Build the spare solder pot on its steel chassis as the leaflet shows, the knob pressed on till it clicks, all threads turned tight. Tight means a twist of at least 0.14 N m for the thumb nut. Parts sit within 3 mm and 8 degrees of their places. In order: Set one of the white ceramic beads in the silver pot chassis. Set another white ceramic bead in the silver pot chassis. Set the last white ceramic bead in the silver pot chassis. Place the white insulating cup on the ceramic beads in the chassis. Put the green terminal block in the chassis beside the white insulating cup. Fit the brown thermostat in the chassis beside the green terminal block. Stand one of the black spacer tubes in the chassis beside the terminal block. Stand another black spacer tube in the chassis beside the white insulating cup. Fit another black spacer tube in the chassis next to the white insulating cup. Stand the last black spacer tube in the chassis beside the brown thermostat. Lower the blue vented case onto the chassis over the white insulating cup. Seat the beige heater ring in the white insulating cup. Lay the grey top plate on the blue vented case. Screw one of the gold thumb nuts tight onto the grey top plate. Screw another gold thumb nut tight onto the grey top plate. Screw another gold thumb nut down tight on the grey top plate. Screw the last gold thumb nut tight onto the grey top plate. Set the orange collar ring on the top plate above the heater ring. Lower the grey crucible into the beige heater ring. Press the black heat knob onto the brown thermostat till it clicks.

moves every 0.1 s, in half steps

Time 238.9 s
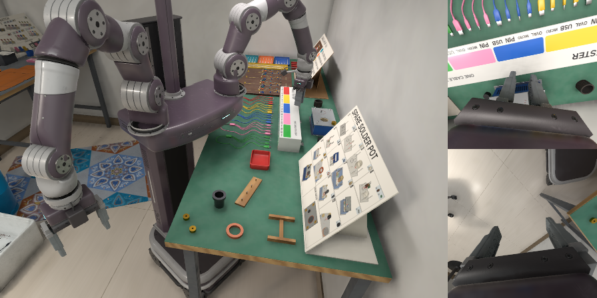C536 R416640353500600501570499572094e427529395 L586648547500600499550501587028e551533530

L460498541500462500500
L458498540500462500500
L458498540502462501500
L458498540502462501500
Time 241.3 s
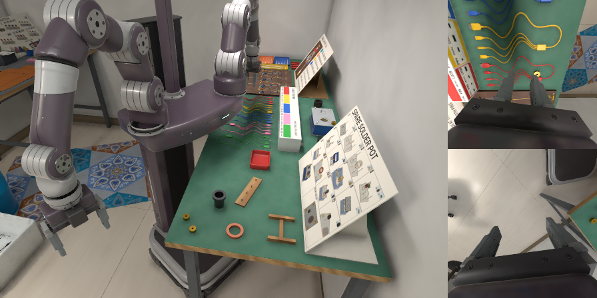C536 R416640353500600501570499572094e427529395 L533647600500600499405500532034e521535558

L460502536500462500500
L464506534500462500500
L470516528502464501500
L479546522502478501500
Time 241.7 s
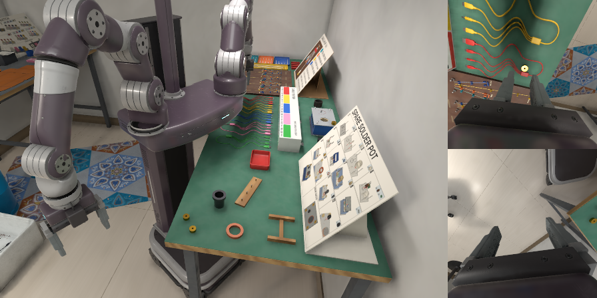C536 R416640353500600501570499572094e427529395 L525649607500600499400500504034e517539563

L487574513
L494568506
L499546502
L501522498
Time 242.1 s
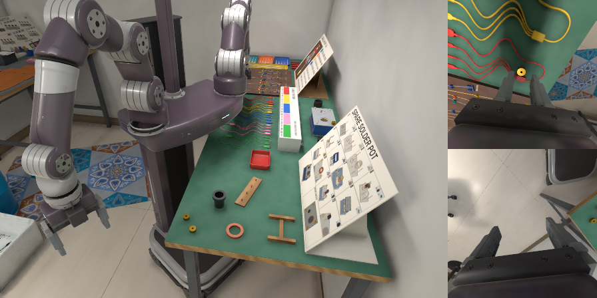C536 R416640353500600501570499572094e427529395 L524663610500600499400500501034e516549570

hold
hold
hold
hold
hold
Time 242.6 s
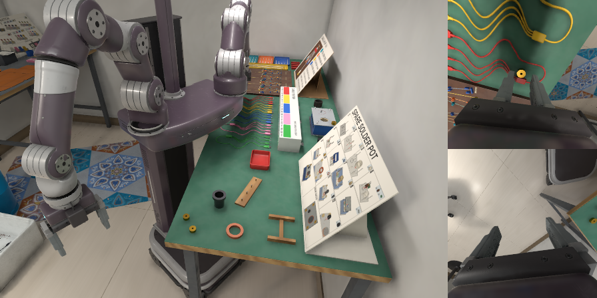C536 R416640353500600501570499572094e427529395 L524664609500600499400500502034e516549570

hold
L504500498
hold
hold
L501498498
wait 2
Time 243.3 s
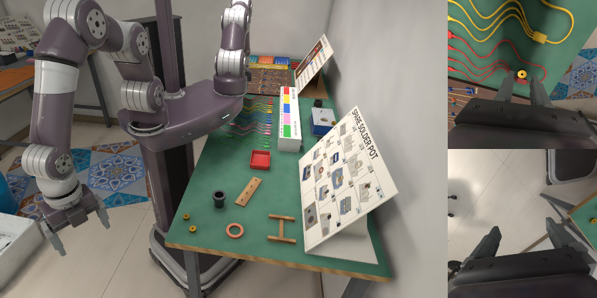C536 R416640353500600501570499572094e427529395 L524664609500600499400500502034e517549570

hold
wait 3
L500514500
L502530501
L502536501
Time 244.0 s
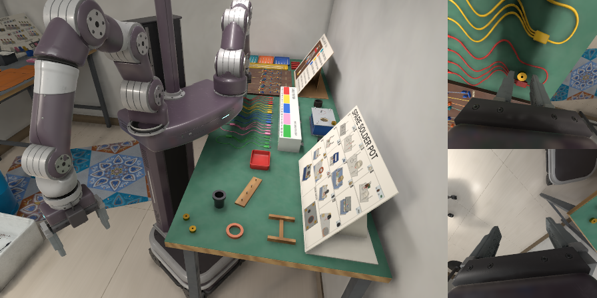C536 R416640353500600501570499572094e427529395 L524668609500600499400500502034e517552571

L501530498
L501516498
L500504500
hold
hold
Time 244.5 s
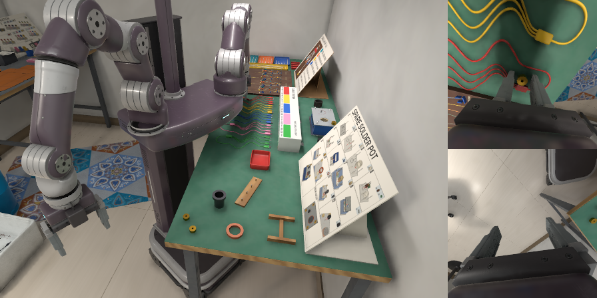C536 R416640353500600501570499572094e427529395 L524671609500600499400500502034e517555572

L501498498500500500465
hold
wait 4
L501500498
hold
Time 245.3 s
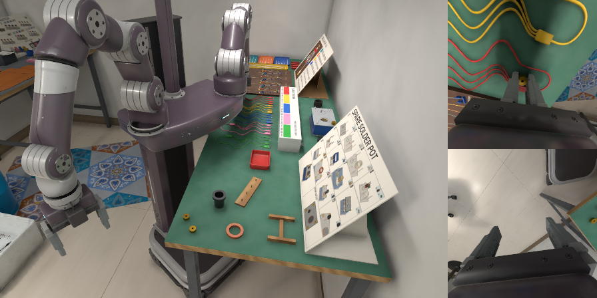C536 R416640353500600501570499572094e427529395 L524671609500600499400500502018e517555572

hold
L500480500
L500458500
L501432498
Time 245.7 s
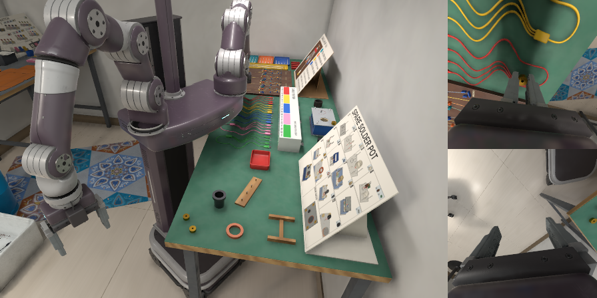C536 R416640353500600501570500572094e427529395 L524666609500600499400500502018e517552571

L503414495
L515408488499496502500
L530418479499492502500
L556448464498486499500
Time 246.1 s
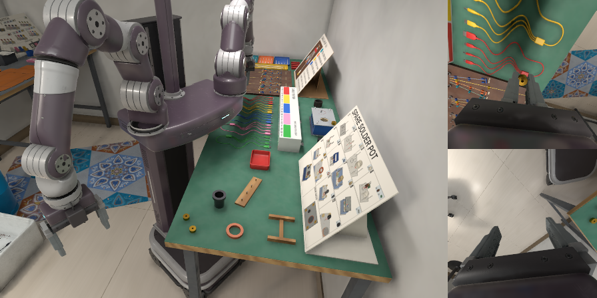C536 R416640353500600501570499572094e427529395 L529648607500600500400500497018e518539563

L577480449498480499500
L587496441498476499500
L588500440498476499500
L590500441498478499500
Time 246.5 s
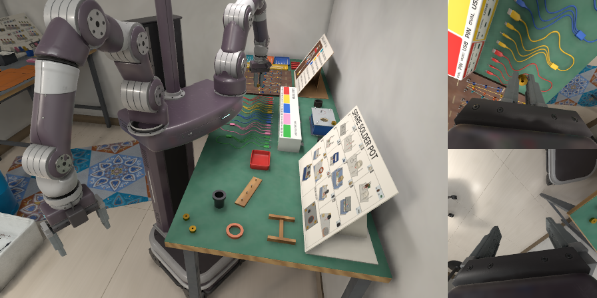C536 R416640353500600501570500572094e428529395 L547647594499600500402499480018e527535556

L590500441498478499500
L587500441499476497500
L588500440499476497500
L588500440498478499500
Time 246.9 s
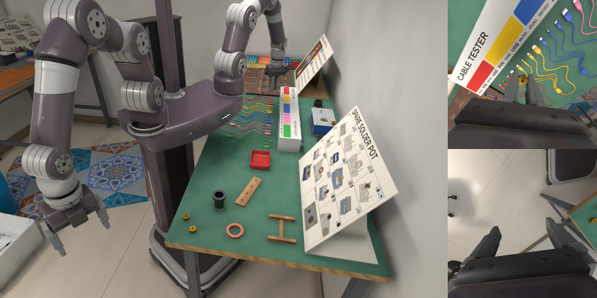C536 R416640353500600501570499572094e427529395 L565647582499600500407499464018e537534549

L587500441498478499500
L587500441499476497500
L587500441499476497500
L588500440498476499500
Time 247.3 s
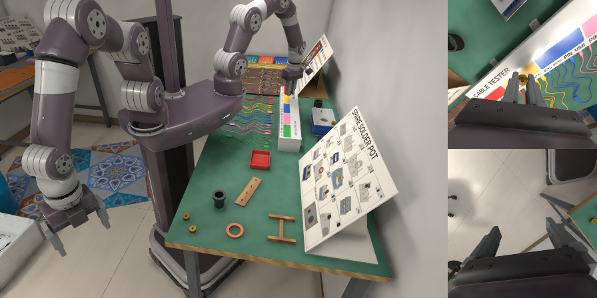C536 R416640353500600501570499572094e427529395 L584647569499600500415499448018e548536542

L588500440500478500500
L587502441501478498500
L586502443499476497500
L580504444498478499500
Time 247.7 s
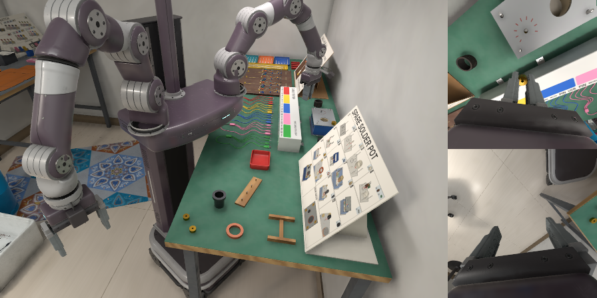C536 R416640353500600501570499572094e427529395 L602647557499600500425499434018e558540535

L572508451498480499500
L545518470499488497500
L520524487
L505518496
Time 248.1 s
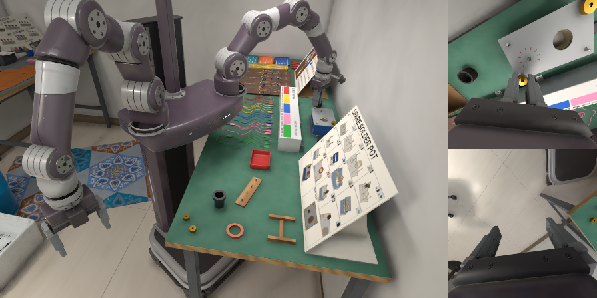C536 R416640353500600501570499572094e427529395 L610652551499600500430499429018e564545532

hold
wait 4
L499498502
hold
L497498501
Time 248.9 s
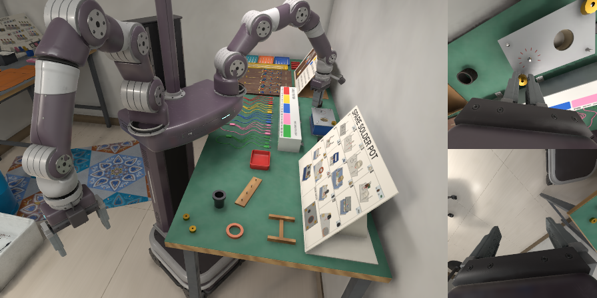C536 R416640353500600501570499572094e427529395 L610652551499600500430499429018e564546532

L497498501
hold
hold
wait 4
L497502501
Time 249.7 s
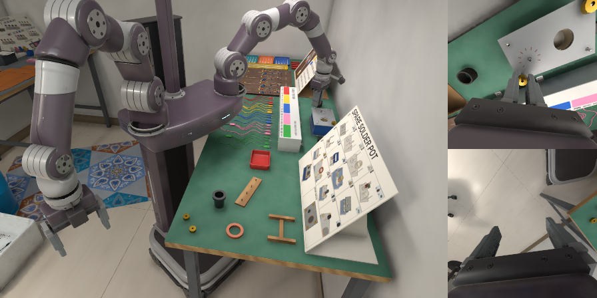C536 R416640353500600501570499572094e427529395 L610652551499600500430499429018e564546532

L497504501
L499506502
L500508500
L498508499
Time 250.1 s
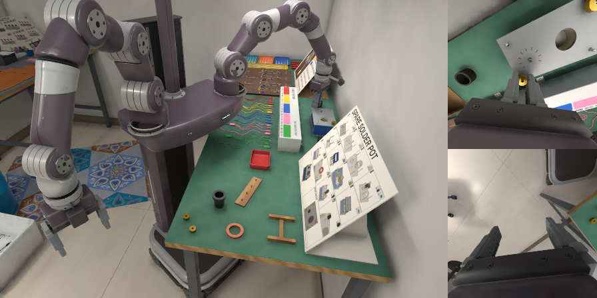C536 R416640353500600501570499572094e427529395 L610654551499600499430499429018e565547532

L498508499
hold
hold
hold
L500502500
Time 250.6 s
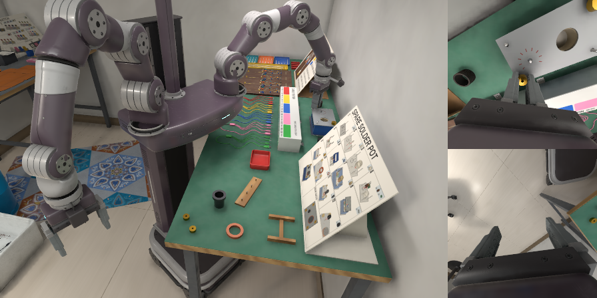C536 R416640353500600501570499572094e427529395 L610655551499600500430499429018e565548532

L500508500500506500500
L499506502500544500500
L497500501500584500500
L498500499500602500500
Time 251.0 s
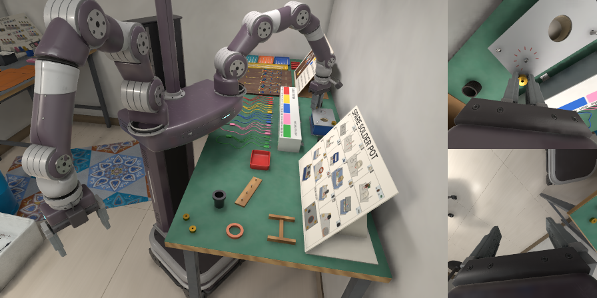C536 R416640353500600501570499572094e427529395 L610656551499600500410499455018e566548532

L498500499500606500500
L498500499500608500500
L498500499500606500500
L498500499500606500500
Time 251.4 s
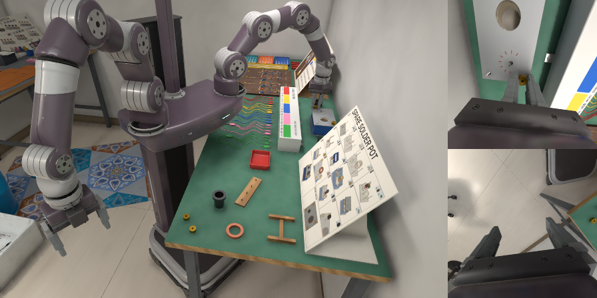C536 R416640353500600501570499572094e427529395 L610656551499600500406500533018e566548532

L498500499500606500500
L498500499500608500500
L498500499500606500500
L498500499500606500500
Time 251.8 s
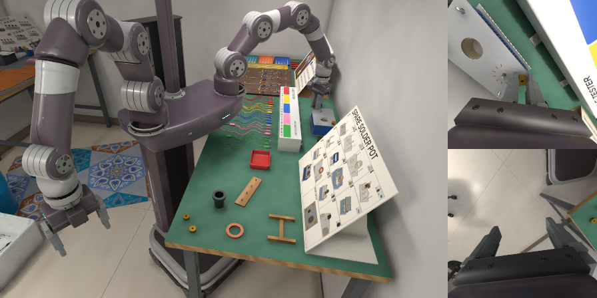C536 R416640353500600501570499572094e427529395 L610656551500600500459500591018e566548532

L498500499500606500500
L498500499500606500500
L498500499500606500500
L498500499500606500500
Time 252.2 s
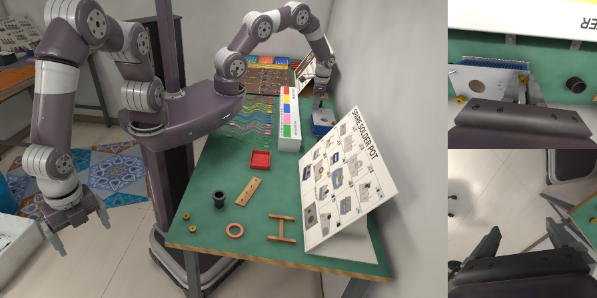C536 R416640353500600501570499572094e427529395 L610656551500600499537501593018e566548532

L498500499500606500500
L498500499500606500500
L498500499500606500500
L498500499500606500500
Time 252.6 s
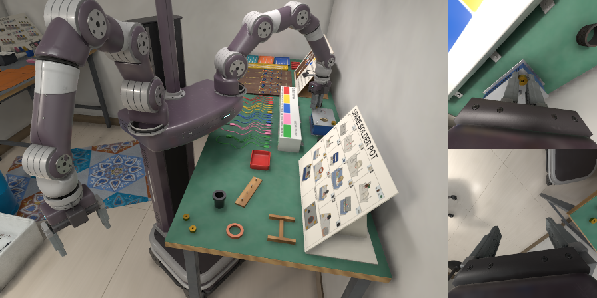C536 R416640353500600501570499572094e427529395 L610656551500600499593501538018e566549532

L498500499500606500500
L498500499500606500500
L498500499500606500500
L498500499500608500500
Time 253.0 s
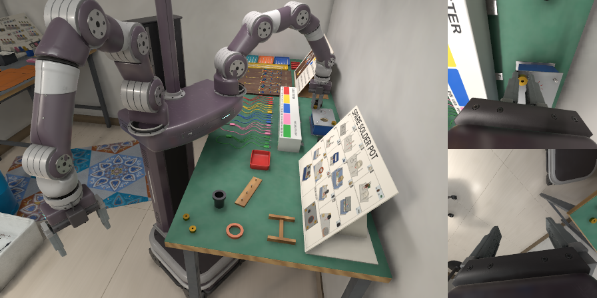C536 R416640353500600501570499572094e427529395 L610656551499600499592500460018e566549532

L498500499500600500510
L498500499500562500508
hold
hold
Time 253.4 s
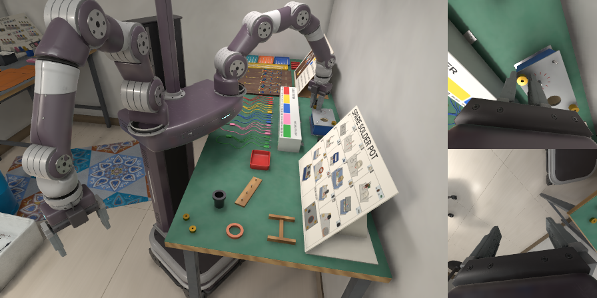C536 R416640353500600501570499572094e427529395 L610656551499600499562500422026e566549532

L499498502501492498500
L499498502501454498500
L500498500498414499500
L498498499498394499500
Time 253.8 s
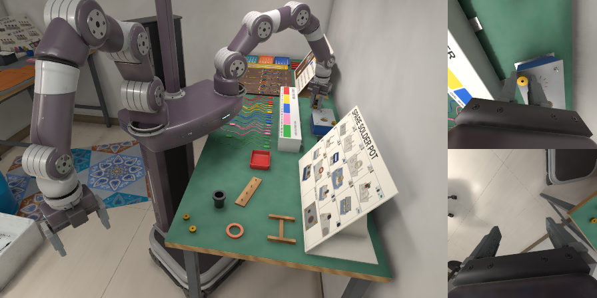C536 R416640353500600501570499572094e427529395 L610656551500600499585500447026e566549532

L497498501500390500500
L499498502499390502500
L500498500499390502500
L500498500500392500500
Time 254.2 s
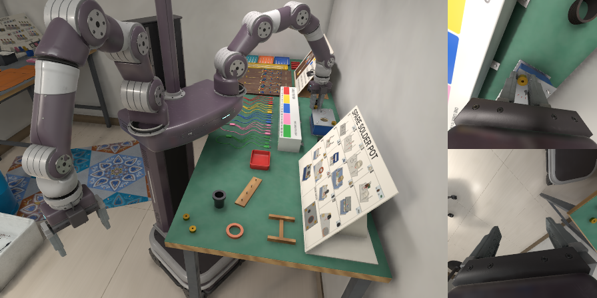C536 R416640353500600501570499572094e427529395 L610656551500600499596501527026e566549533

L498498499500392500500
L498498499500392500500
L500498500500392500500
L499498502500392500500
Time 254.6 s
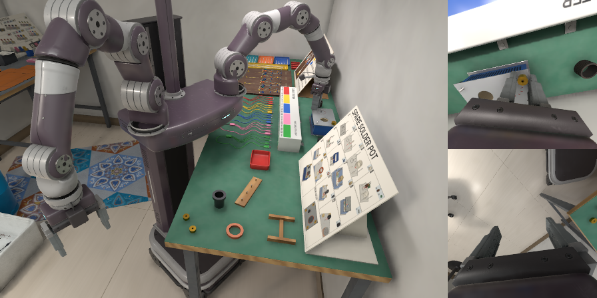C536 R416640353500600501570499572094e427529395 L610656551500600500547500588026e566548532

L497500501500390500500
L498500499500390500500
L498498499498392499500
L499498502498392499500
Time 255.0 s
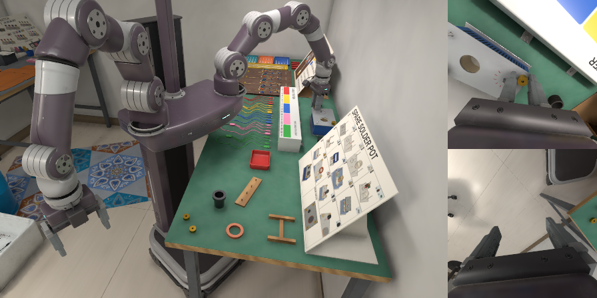C536 R416640353500600501570499572094e427529395 L610656551500600500467500594026e566548532

L499498502500392500500
L500498500500390500500
L498498499500390500500
L498498499498392499500
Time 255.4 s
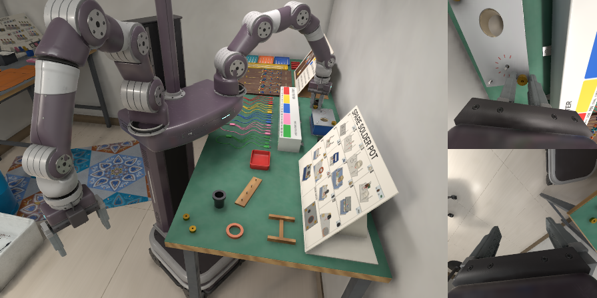C536 R416640353500600501570499572094e427529395 L610656551499600500408499540026e566548532

L500498500498392499500
L499498502500390500500
L497500501500392500500
L498500499500392500500
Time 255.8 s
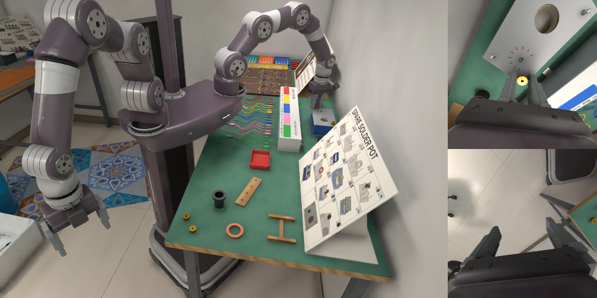C536 R416640353500600501570499572094e427529395 L610656551499600500409499460026e566549532

L500498500500392500500
L500498500500390500500
L498498499500392500500
L498498499500392500500
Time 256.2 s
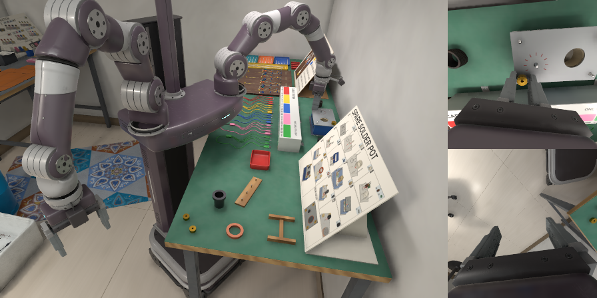C536 R416640353500600501570499572094e427529395 L610656551499600499467499406026e566549532

L499498502500398500500
L499498502501436498500
hold
L498498499500498500500
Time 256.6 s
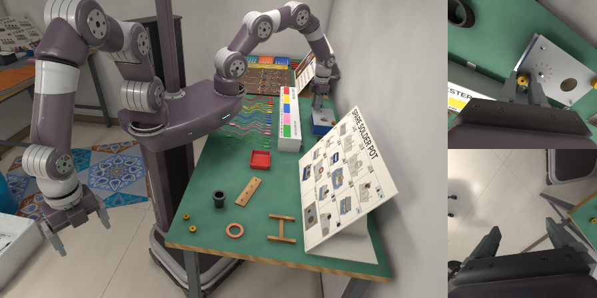C536 R416640353500600501570499572094e427529395 L610656551500600499516499401026e565548532

L498500499500500500473
hold
hold
hold
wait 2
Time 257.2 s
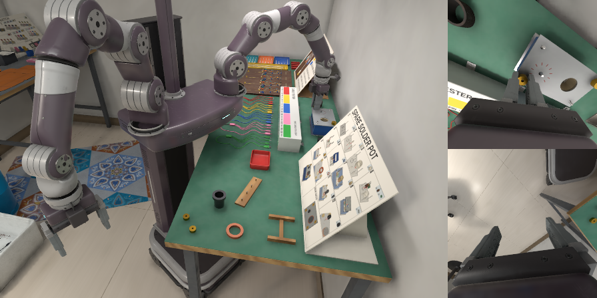C536 R416640353500600501570499572094e427529395 L610656551500600499516499401019e566548532

L500498500500546500500
L500498500500592500500
L500498500500608500500
L500498500500608500500
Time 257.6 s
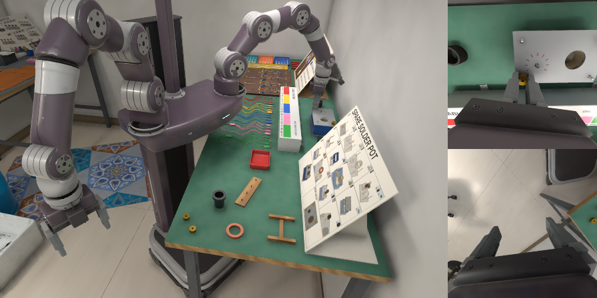C536 R416640353500600501570499572094e427529395 L610656551500600499453499412019e566549532

L500498500500608500500
L498498499500608500500
L498498499500608500500
L498498499500610500500
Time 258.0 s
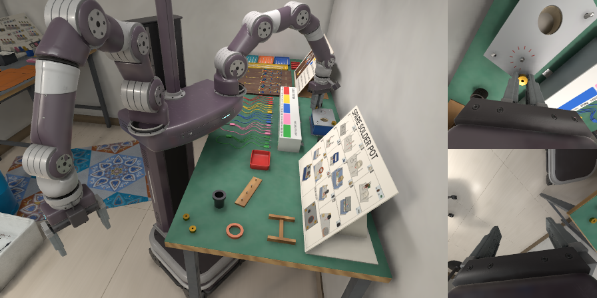C536 R416640353500600501570500572094e427529395 L610656552499600499403499474019e566549532

L498498499500610500500
L498498499500608500500
L498498499500608500500
L498498499500608500500
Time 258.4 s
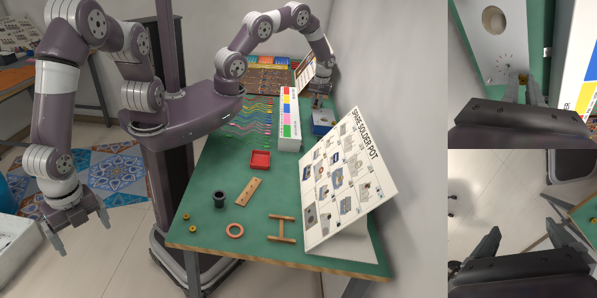C536 R416640353500600501570499572094e427529395 L610656552499600499415500553019e566549532

L498498499500608500500
L498498499501610498500
L497498498501610498500
L497498498500608500500
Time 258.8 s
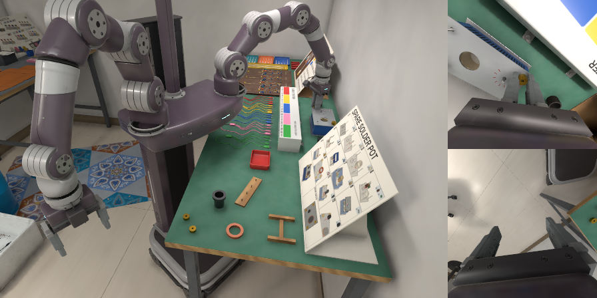C536 R416640353500600501570499572094e427529395 L610656551500600500482500598019e565548532

L496498500500608500500
L497498501502608501500
L497498501502608501500
L497498501502608501500
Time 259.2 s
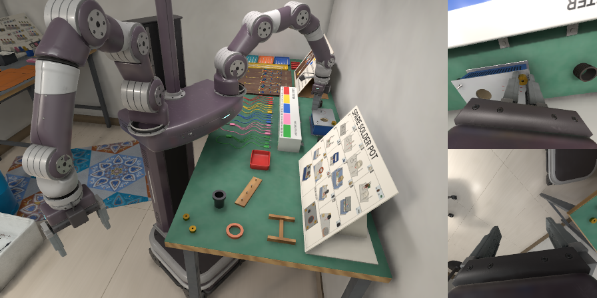C536 R416640353500600501570499572094e427529395 L610656551500600499560501580018e566549532

L497498501500608500500
L497498501500610500500
L497498501500610500500
L497498501501610498500
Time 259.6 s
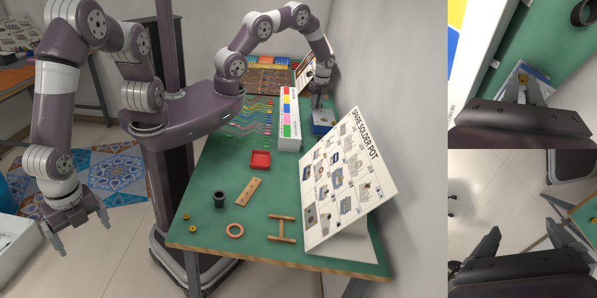C536 R416640353500600501570499572094e427529395 L610656551500600499599500511018e566549533

L497498501501610498500
L499498502501608498500
L499498502501608498500
L499498502501602498510
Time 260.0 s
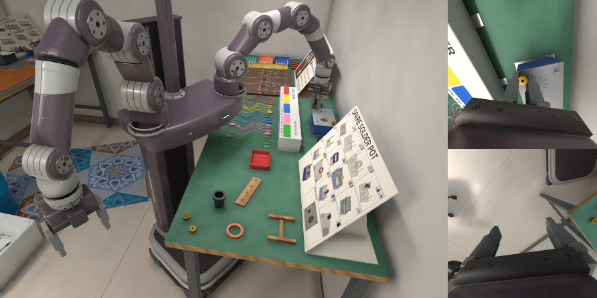C536 R416640353500600501570499572094e427529395 L610656551499600499576500435021e566549533

L499498502501564498508
L500498500500514500500
L498498499500456500500
L498498499500414500500
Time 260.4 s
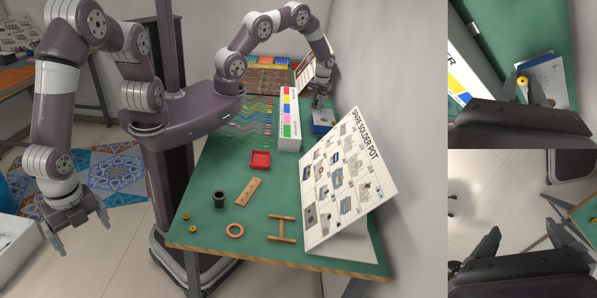C536 R416640353500600501570499572094e427529395 L610656551499600499579500439026e566549532

L498498499500394500500
L500498500500390500500
L499498502500390500500
L499498502500392500500
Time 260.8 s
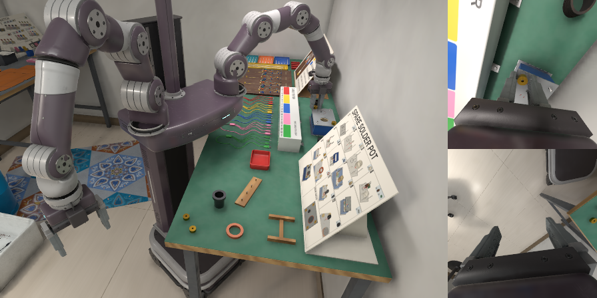C536 R416640353500600501570499572094e427529395 L610656551500600499599500516026e565549532

L500498500500392500500
L498498499500392500500
L498498499500390500500
L500498500500392500500
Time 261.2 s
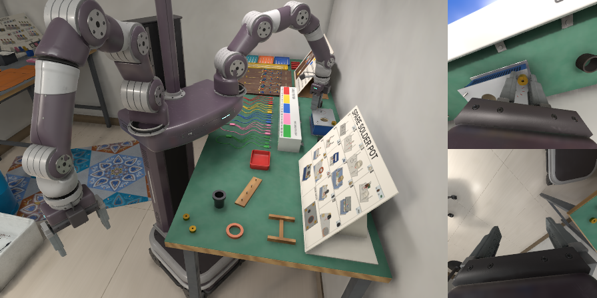C536 R416640353500600501570499572094e427529395 L610656551500600500555500583026e565548532

L499498502500390500500
L497500501500392500500
L497500501498392499500
L500498500498390499500
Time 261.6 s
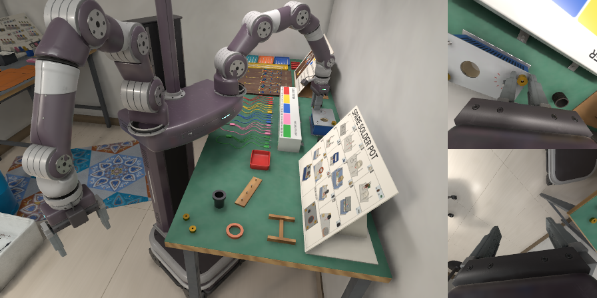C536 R416640353500600501570499572094e427529395 L610656551500600500477500597026e565548532

L500498500500390500500
L498498499500392500500
L498498499498392499500
L499498502498392499500
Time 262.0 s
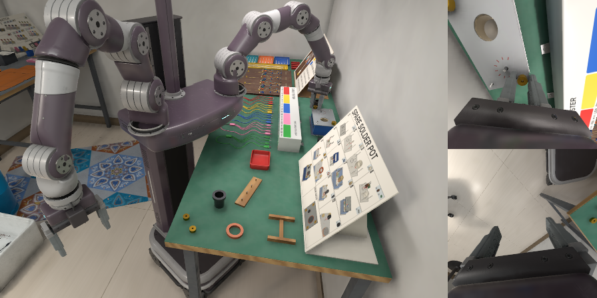C536 R416640353500600501570499572094e427529395 L610656551500600500413500549026e566548532

L499498502500392500500
L498498499500390500500
L498500499500390500500
L500500500500390500500
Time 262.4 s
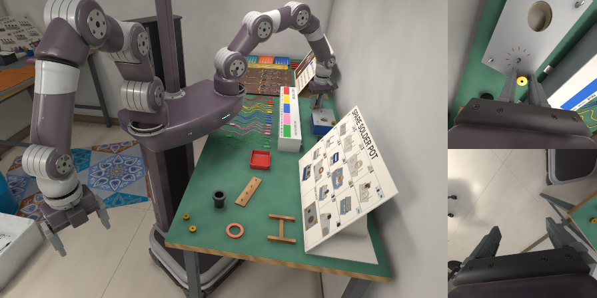C536 R416640353500600501570499572094e427529395 L610656551499600500405499469026e566549532

L500498500498392499500
L497498501498392499500
L497498501500392500500
L500498500500392500500
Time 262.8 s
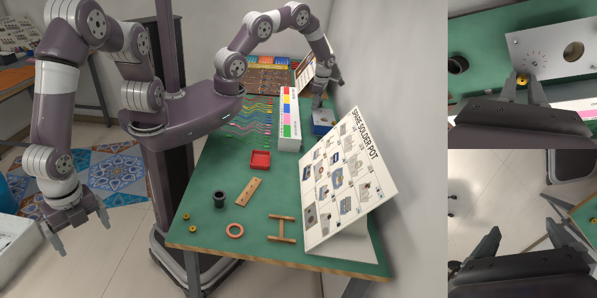C536 R416640353500600501570499572094e427529395 L610656551499600499458499409026e566549532

L500498500500392500500
L498500499500400500500
L498500499500436500500
hold
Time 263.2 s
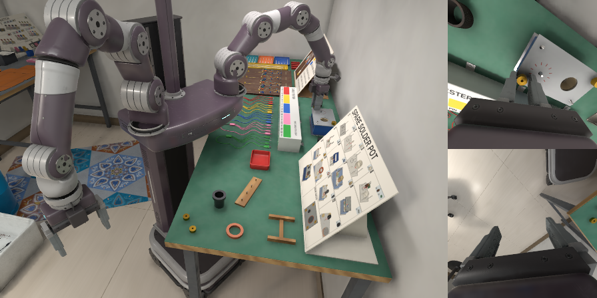C536 R416640353500600501570499572094e427529395 L610656551499600499515499401026e566549532

hold
L499498502500500500473
hold
hold
